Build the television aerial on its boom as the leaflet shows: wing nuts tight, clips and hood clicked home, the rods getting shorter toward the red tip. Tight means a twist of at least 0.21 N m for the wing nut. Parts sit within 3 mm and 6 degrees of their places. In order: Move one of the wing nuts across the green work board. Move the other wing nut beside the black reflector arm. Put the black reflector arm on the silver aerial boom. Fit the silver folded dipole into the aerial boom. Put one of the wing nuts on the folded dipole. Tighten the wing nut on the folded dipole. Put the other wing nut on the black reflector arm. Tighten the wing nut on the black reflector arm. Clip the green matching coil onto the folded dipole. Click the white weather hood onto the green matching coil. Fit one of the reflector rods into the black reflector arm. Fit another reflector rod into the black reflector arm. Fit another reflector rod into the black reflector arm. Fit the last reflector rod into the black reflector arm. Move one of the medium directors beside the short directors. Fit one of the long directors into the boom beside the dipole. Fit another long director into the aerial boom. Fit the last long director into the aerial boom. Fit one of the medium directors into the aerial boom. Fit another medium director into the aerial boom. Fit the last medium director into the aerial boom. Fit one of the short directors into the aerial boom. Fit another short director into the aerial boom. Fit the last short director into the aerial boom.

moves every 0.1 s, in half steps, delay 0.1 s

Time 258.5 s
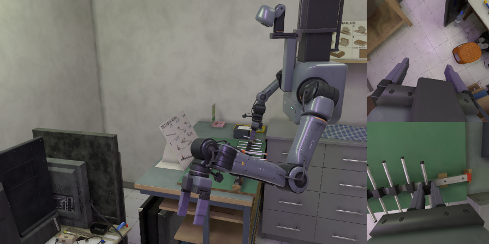C516 R614674728482598506532500595019e678551725 L501635442476588459454527585094e593625487

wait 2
R500508500
R499514502
R497510501
R493504502
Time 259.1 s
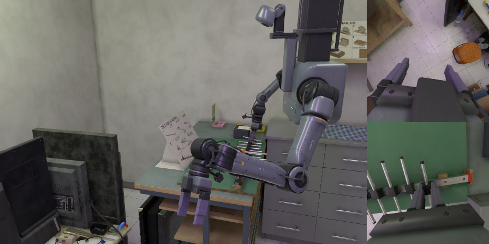C516 R614676729482598506532500595019e677551726 L501635442476588459454527585094e593625487

R493502502498500493500
R493500502495500485500
R495502502494500483500
R495506502495500485500
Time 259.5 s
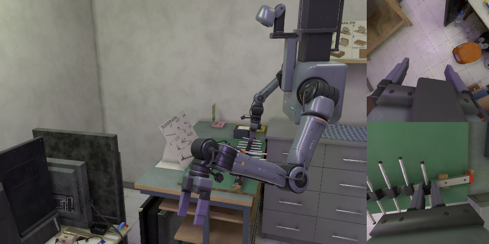C516 R613676729489599504532500595019e673553728 L501635442476588459454527585094e593625487

R497510501496500488500
R498512499497500490500
R500512500
R500514500
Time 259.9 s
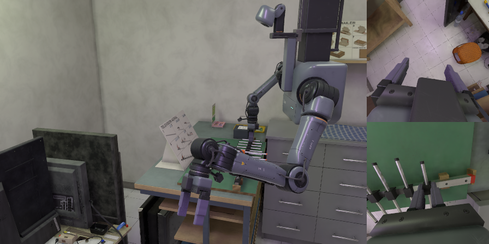C516 R613678729500600500532500595019e665555731 L501635442476588459454527585094e593625487

R500510500500500500500
R499502502
R499500502
hold
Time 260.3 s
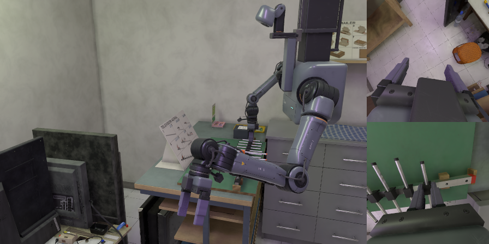C516 R613678729500600500532500595019e665555731 L501635442476588459454527585094e593625487

hold
R499500502500500500510
hold
hold
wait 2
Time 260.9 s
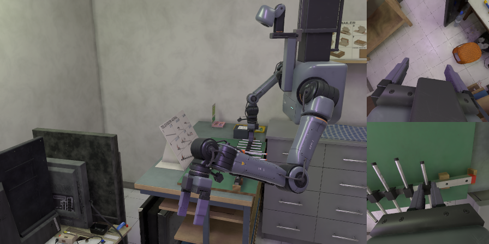C516 R613678729500600500532500595019e665555731 L501635442476588459454527585094e593625487

hold
R501490498
R501468498
R484458487500512500500e515498495
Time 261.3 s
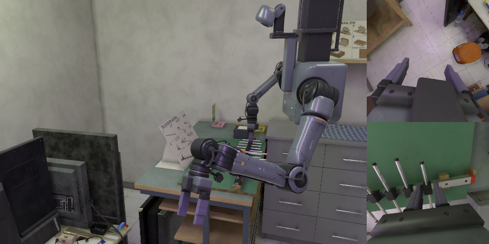C516 R613677729500600500532500595029e665555731 L501635442476588459454527585094e593625487

R454462463500534500500e490512505
R423476440500552500500e448526516
R407496425500564500500
R402508421500570500500
